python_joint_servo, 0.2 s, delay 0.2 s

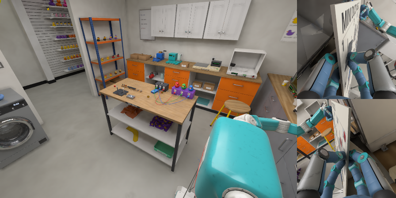R joints 58 53 -36 74 -42 63 -85, 578 -179 197, 14 97 -21, 25 -24 -94, 0, tips 0 -9 118, 5 0 123, 0 5 124, -11 0 120. L joints 59 54 -38 71 -38 66 -88, 578 194 192, 12 -97 -21, -25 -23 94, 0, tips 0 9 118, 5 0 123, 0 -4 124, -11 0 120. Torso joints 413. Base. Camera -156 -551 806, -45 72 -52, 85 53 -1
right.servo_j([1.011, 0.924, -0.631, 1.296, -0.727, 1.091, -1.478])
right.gripper.move(0.000)
right.move_thumb(0.000, -0.009, 0.118)
right.move_index(0.005, 0.000, 0.123)
right.move_middle(0.000, 0.005, 0.124)
right.move_ring(-0.011, 0.000, 0.120)
left.servo_j([1.024, 0.943, -0.664, 1.242, -0.664, 1.148, -1.538])
left.gripper.move(0.000)
left.move_thumb(0.000, 0.009, 0.118)
left.move_index(0.005, 0.000, 0.123)
left.move_middle(0.000, -0.004, 0.124)
left.move_ring(-0.011, 0.000, 0.120)
torso.move(0.413)
base.move(0.000, 0.000, 0.000)

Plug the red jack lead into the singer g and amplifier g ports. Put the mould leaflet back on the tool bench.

right.servo_j([1.021, 1.017, -0.639, 1.433, -0.689, 1.029, -1.400])
right.move_thumb(0.000, 0.011, 0.102)
right.move_index(-0.036, 0.000, 0.075)
right.move_middle(0.000, -0.037, 0.073)
right.move_ring(0.024, 0.001, 0.085)
left.servo_j([1.017, 1.024, -0.639, 1.378, -0.650, 1.100, -1.449])
left.move_thumb(0.000, -0.012, 0.102)
left.move_index(-0.034, 0.000, 0.075)
left.move_middle(0.000, 0.039, 0.072)
left.move_ring(0.024, -0.001, 0.085)
torso.move(0.412)
base.move(0.000, 0.000, -0.001)
